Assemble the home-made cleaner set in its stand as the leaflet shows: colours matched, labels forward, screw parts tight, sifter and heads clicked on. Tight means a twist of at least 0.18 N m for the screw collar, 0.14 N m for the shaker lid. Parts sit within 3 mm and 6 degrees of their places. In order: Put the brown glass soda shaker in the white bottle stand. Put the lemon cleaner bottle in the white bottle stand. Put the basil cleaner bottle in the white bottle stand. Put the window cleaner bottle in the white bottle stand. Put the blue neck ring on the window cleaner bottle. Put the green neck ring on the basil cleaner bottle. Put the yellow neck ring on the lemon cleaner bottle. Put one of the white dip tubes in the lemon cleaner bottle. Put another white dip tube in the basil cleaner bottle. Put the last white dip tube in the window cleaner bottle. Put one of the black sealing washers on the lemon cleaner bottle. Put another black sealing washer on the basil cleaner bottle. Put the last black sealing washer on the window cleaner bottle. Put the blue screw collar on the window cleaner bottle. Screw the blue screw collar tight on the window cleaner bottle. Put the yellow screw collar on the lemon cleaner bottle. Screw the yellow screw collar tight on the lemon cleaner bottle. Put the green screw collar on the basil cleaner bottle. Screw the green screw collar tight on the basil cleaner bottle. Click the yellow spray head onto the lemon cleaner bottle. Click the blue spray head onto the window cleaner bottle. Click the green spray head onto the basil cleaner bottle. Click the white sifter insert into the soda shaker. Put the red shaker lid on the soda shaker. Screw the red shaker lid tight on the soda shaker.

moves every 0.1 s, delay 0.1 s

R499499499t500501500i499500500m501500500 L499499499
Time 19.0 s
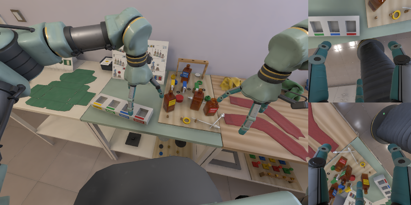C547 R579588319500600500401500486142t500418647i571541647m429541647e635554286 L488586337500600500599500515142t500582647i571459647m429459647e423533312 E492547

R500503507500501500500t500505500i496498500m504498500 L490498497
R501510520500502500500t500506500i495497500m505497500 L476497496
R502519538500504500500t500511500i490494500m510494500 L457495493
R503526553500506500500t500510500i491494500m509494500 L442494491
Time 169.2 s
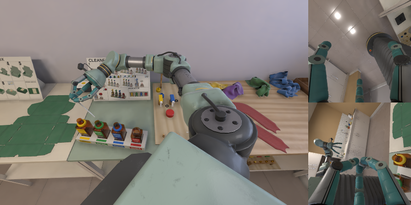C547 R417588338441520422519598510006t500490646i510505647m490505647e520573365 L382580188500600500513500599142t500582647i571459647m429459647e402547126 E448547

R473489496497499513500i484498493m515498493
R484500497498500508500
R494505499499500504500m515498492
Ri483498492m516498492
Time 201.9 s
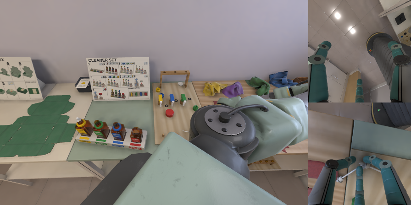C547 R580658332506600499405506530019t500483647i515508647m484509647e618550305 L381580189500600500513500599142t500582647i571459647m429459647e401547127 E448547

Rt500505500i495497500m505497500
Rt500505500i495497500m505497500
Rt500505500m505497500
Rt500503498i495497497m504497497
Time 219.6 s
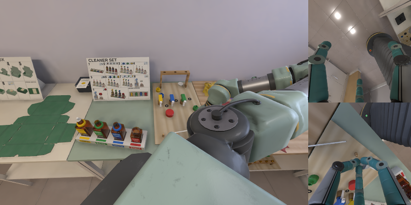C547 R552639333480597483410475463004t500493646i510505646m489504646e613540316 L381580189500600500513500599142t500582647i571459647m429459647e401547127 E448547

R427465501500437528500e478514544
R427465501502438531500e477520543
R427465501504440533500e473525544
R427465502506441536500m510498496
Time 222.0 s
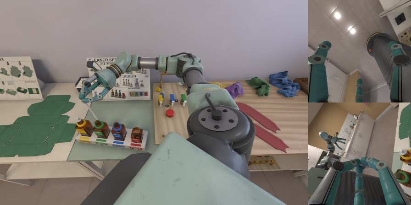C547 R433586334440519422512598515004t500493645i510505646m489505647e538572366 L382580188500600500513500599142t500582647i571459647m429459647e402547126 E448547

R501500499
hold
Rt500502499i490498495
hold
hold
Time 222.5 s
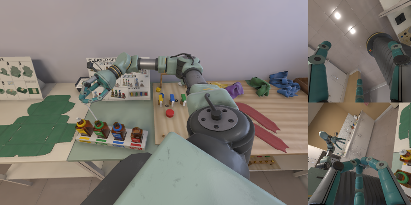C547 R433587334440519422512598515004t500493645i510505646m489505647e538573366 L382580188500600500513500599142t500582647i571459647m429459647e402547126 E448547

hold
hold
R502498500
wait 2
R502503499500500503500
R502508499500500505500
R501514499
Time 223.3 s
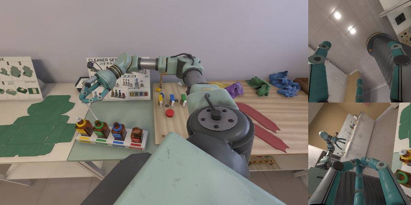C547 R433587334440518422510598515004t500493645i510505646m489505647e538574366 L382580188500600500513500599142t500582647i571459647m429459647e402547126 E448547

R501517499500500503500m511497494
R501519499e496506499
R501523499e496508498
R501530499
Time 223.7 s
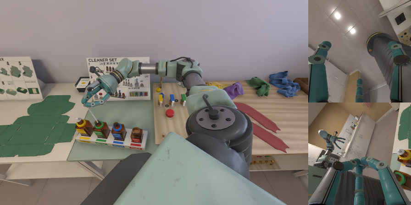C547 R433593334439516422507599515004t500493645i510505646m490505646e538576365 L382580188500600500513500599142t500582647i571459647m429459647e402547126 E448547

R501538499
R501545500
R501547499
R502544500
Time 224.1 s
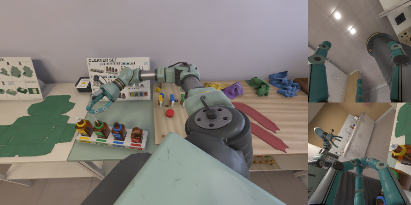C547 R433607334439516422507599515004t500493645i510505646m490505646e536583363 L382580188500600500513500599142t500582647i571459647m429459647e402547126 E448547

R502540499
R501532499
R501526499
R501520499
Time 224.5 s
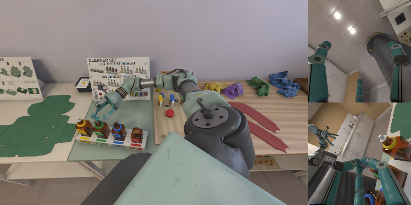C547 R433619334439516422507599515004t500493645i510505646m490505646e534589361 L382580188500600500513500599142t500582647i571459647m429459647e402547126 E448547

R501517500
R501511500
hold
Rt500501499
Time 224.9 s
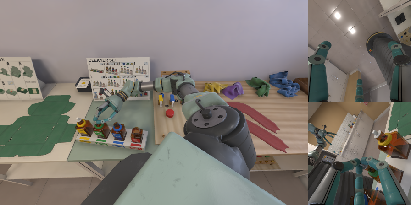C547 R433623334439516422507599515004t500493645i510505646m490505646e533591360 L382580188500600500513500599142t500582647i571459647m429459647e402547126 E448547

hold
hold
Rt500501500i495499498m506499498
Rt500501500i500501500m500500501
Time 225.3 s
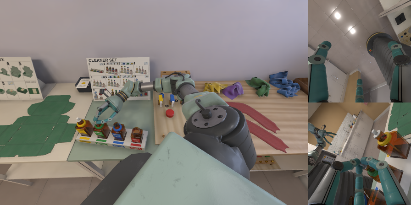C547 R433624334439516422507599515005t500493645i511505646m490505646e533591360 L382580188500600500513500599142t500582647i571459647m429459647e402547126 E448547

Rt500499500i501501500m499501500
Rt500497500i502502500m498501500
Rt500496500i503502500m497502499
Rt500490501i507504500m493505500
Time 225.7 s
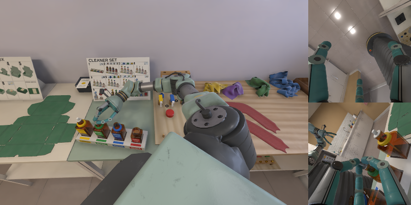C547 R433624334439516422507599515010t500490645i513507647m487506646e533591360 L382580188500600500513500599142t500582647i571459647m429459647e402547126 E448547

Rt500488501i508505500m493505500
Ri505504500
Rt500494500m497503500
hold
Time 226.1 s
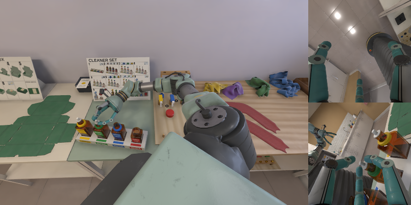C547 R433624334439516422507599515028t500478646i520511647m481510646e533591360 L382580188500600500513500599142t500582647i571459647m429459647e402547126 E448547

R507495504500500499500
R517488513499500497500
R534486520497502488500
R554490522494505475500e542465509
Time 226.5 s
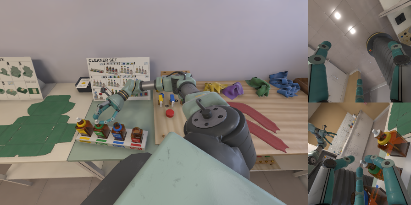C547 R437621337440518422511598514030t500477646i520511647m480512646e537588361 L382580188500600500513500599142t500582647i571459647m429459647e402547126 E448547

R570498518491509463500e555457507
R579505514489513455500
R582509511488517451500
R582511510488520451500
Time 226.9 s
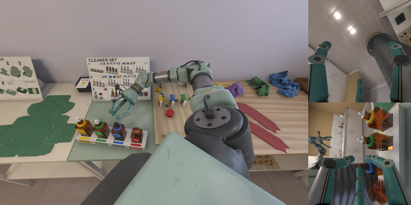C547 R460622342442536427553585500030t500477646i520512647m480512646e555574363 L382580188500600500513500599142t500582647i571459647m429459647e402547126 E448547

R582511509488523451500i501500500
R582511509489525452500
R582511509490528453500t500499500m499500500
R582512509491530455500
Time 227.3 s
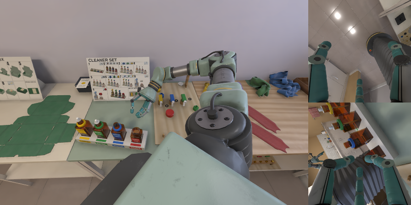C547 R486627346449558436585545473031t500477646i521511647m480512646e574563357 L382580188500600500513500599142t500582647i571459647m429459647e401547126 E448547

R582512508493533456500
R582512508494535458500
R582511508496537459500
R581511509497539461500
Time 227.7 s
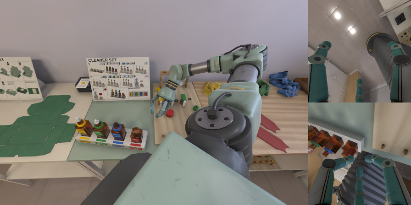C547 R512632350459576449579502439032t500476646i521512647m479512646e589553348 L381580189500600500513500599142t500582647i571459647m429459647e401547126 E448547

R581512509498541463500i501501500m499501500e535473466
R581512509500543465500e530473467
R581512508502544468500
R581512508504546470500
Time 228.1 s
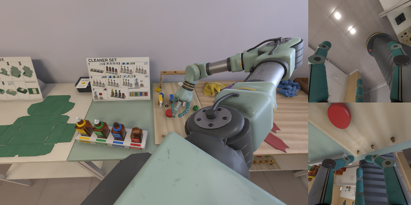C547 R538637354472589465539477411033t500476646i521512647m479512646e600545337 L381580189500600500513500599142t500582647i571459647m429459647e401547126 E448547

R581513507505547472500
R580512508507548474500
R577512507508546477500t500499500e513478474
R572511507509543480500e512484476
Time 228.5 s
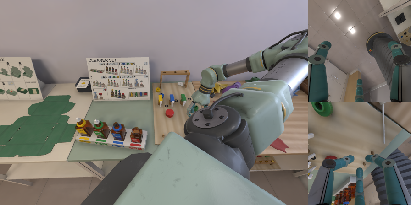C547 R564641357485597482483480404033t500476646i522512647m478512646e605536328 L381580189500600500513500599142t500582647i571459647m429459647e401547126 E448547

R563510506509538484500
R554508505509533488500
R543506504508527491500
R533504503507521493500
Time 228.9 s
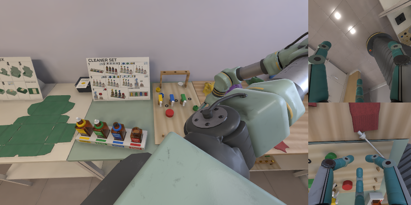C547 R582644360496600495445494417034t500475646i522512647m478512646e608533322 L381580189500600500513500599142t500582647i571459647m429459647e401547127 E448547

R522502502505514495500
hold
R505500500
hold
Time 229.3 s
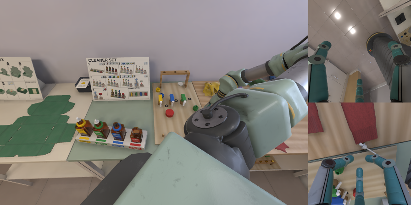C547 R588645361500600500435500424034t500475646i522512647m478512646e608532321 L381580189500600500513500599142t500582647i571459647m429459647e401547127 E448547

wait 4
R500499499
R499499499
hold
hold
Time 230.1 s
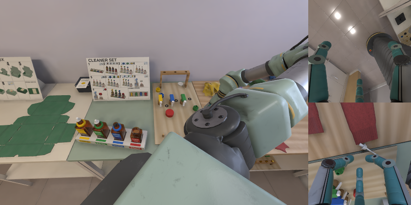C547 R588645360500600500435500424034t500475646i522512647m478512646e608532321 L381580189500600500513500599142t500582647i571459647m429459647e401547127 E448547

hold
R508511497500501500500
R515523495500502500500
R521534494500503501500
R521537495500503501500
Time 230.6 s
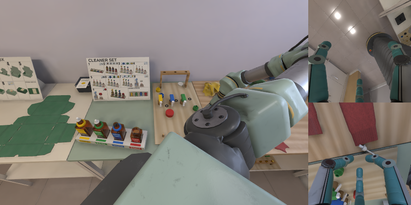C547 R590650360500600500434500425034t500475646i522512647m478512646e609535323 L381580189500600500513500599142t500582647i571459647m429459647e401547127 E448547

R516536497e499523510
R509531498e497522512
R504521499e497515509
Re498507505
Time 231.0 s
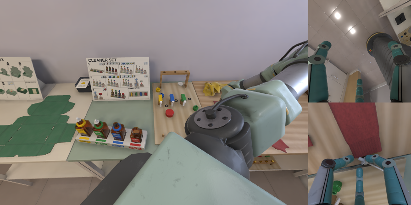C547 R594661359499600500433499426034t500475646i522512647m478512646e608542326 L381580189500600500513500599142t500582647i571459647m429459647e401547127 E448547

hold
hold
hold
Rt500503500i496498500m503498500
Rt500504500m504498500
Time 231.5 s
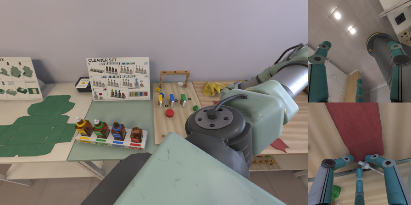C547 R595663359500600500433499426034t500475646i521512647m478512646e608543326 L381580189500600500513500599142t500582647i571459647m429459647e401547127 E448547

Rt500504500i495497500m504498500
Rt500504500i495497500m504498500
Rt500504501i499500500m501500500
Rt500504501m500501500
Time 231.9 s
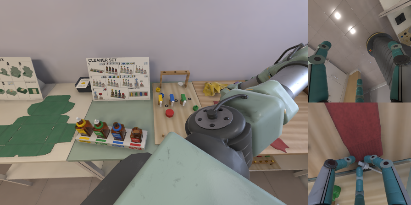C547 R595663359500600500433499426025t500480646i518510647m481510647e608543326 L381580189500600500513500599142t500582647i571459647m429459647e401547127 E448547

Rt500505500
Rt500506499
Rt500506500
Rt500503500i498499499m501499499
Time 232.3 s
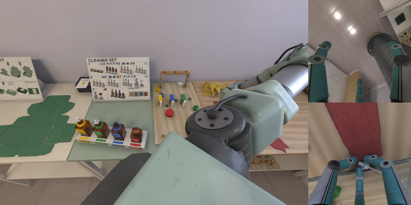C547 R595663359500600500433500426022t500487646i518510647m481511647e608543326 L381580189500600500513500599142t500582647i571459647m429459647e401547127 E448547

Rt500502499i493496498m506496498
Ri494497498
Rt500496500i498499499m503498499
Rt500491501i503502501m498501501
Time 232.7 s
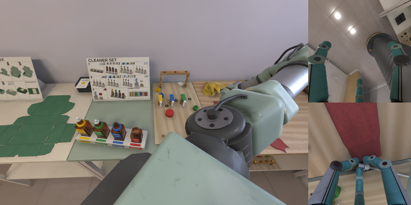C547 R595663359500600500433500426013t500489646i513508646m485508646e608543326 L381580189500600500513500599142t500582647i571459647m429459647e401547127 E448547

Rt500490501i505503501m496503501
hold
hold
hold
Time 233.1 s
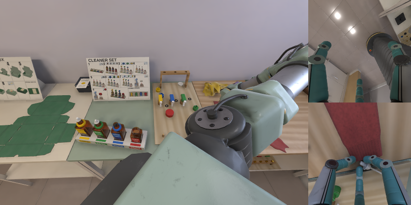C547 R595663359500600500433500426026t500479647i518510646m481511647e608543326 L381580189500600500513500599142t500582647i571459647m429459647e401547127 E448547

hold
R501500500
R502500501
R502501502
R502500502500501500500
R501500501
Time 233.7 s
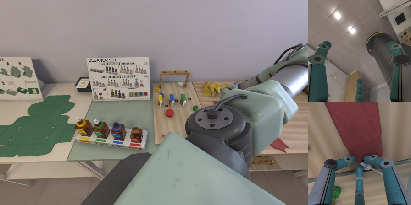C547 R595663359500600500433499426027t500479647i518511646m481511647e607543327 L381580189500600500513500599142t500582647i571459647m429459647e401547127 E448547

hold
Ri501500501
Rt500505500i497498501m504498500
Ri496498500
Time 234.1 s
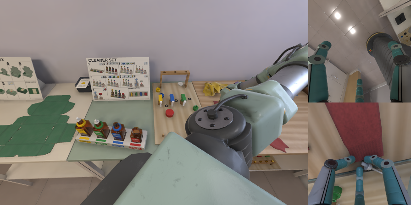C547 R595663360500600500432499427026t500480647i518510647m482511647e607543327 L381580189500600500513500599142t500582647i571459647m429459647e401547127 E448547

Rt500505500i496497500m504497500
Rt500505500i495497500m504497500
Rt500505500m504497500
Rt500505500i496498500m505498500
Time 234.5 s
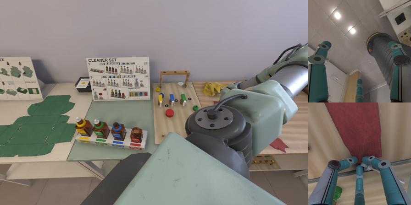C547 R595663360500600500432499427013t500487647i512507646m487507647e607543327 L381580189500600500513500599142t500582647i571459647m429459647e401547127 E448547

Rt500504500i496498500m505498500
Rt500503498i497498498m504498498
Rt500506497i492495496m509496495
Rt500507496i490494495m510495494
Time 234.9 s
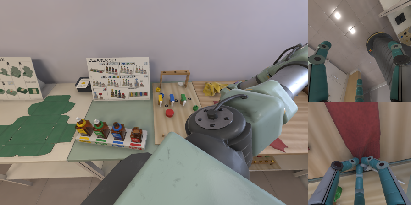C547 R595663360500600500432499427007t500490646i511506646m489506647e607543327 L381580189500600500513500599142t500582647i571459647m429459647e401547127 E448547

hold
hold
R501497499t500506498i491496496
R501493499
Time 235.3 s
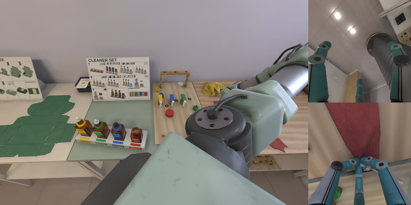C547 R595663360500600500432499427005t500492645i510505646m489504646e607543327 L381580189500600500513500599142t500582647i571459647m429459647e401547127 E448547

R501488499
R500485499
R500487499
hold
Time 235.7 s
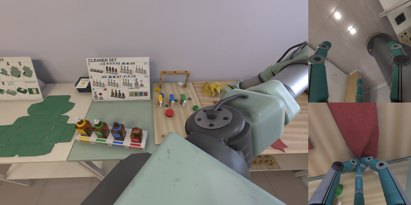C547 R595660360500600500432500427005t500493646i510505647m489504646e608541325 L381580189500600500513500599142t500582647i571459647m429459647e401547127 E448547

hold
hold
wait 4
Rt500503498i493496496m508498497
Rt500499499i497499498m504500499
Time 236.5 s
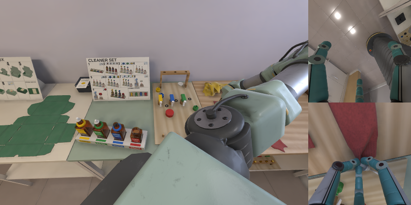C547 R595659360500600500432499427005t500493646i510505647m489504646e608540325 L381580189500600500513500599142t500582647i571459647m429459647e401547127 E448547

Rt500496501i500501500m501502501
Rt500496501
Rm501502500
Rm502502499
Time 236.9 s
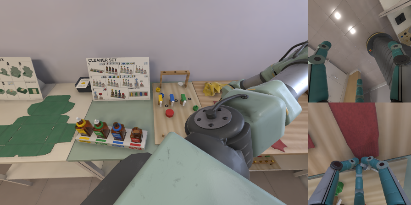C547 R595659360500600500432499427009t500488647i512506647m488506647e608540325 L381580189500600500513500599142t500582647i571459647m429459647e401547127 E448547

hold
hold
Ri498500499m503500499
Ri497500499
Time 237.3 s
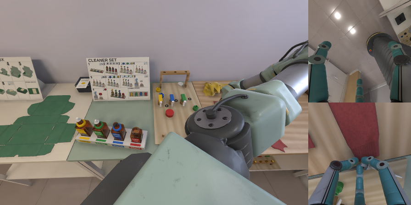C547 R595659360500600500432499427010t500488647i512506647m488507647e608540325 L381580189500600500513500599142t500582647i571459647m429459647e401547127 E448547

hold
R498498498
R495498497i497499499m503499499
R490498496m504499499
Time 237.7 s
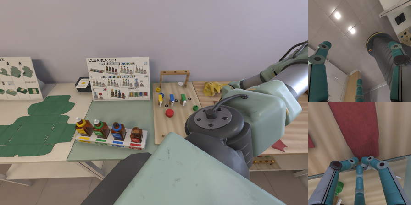C547 R595659359500600500432499427010t500488647i511507647m489507647e608540325 L381580189500600500513500599142t500582647i571459647m429459647e401547127 E448547

R485498494i496499499
R483499494
R483500493
R487502495m504499498
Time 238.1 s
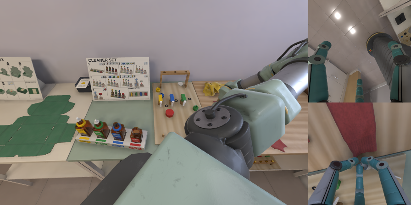C547 R590659358500600500432500427009t500488647i511506647m489506647e607540326 L381580189500600500513500599142t500582647i571459647m429459647e401547127 E448547

R491504496i496499498
hold
Rt500498500i497500498m502500498
R499500499t500496500i499501498m501501498
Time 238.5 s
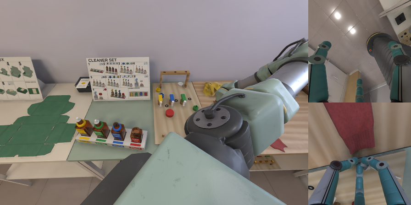C547 R588660357500600500432500427009t500488647i511506647m489506647e607540327 L381580189500600500513500599142t500582647i571459647m429459647e401547127 E448547

Rt500497500m501502498
Ri500502499m501502499
Rm500501499
Rm500501500
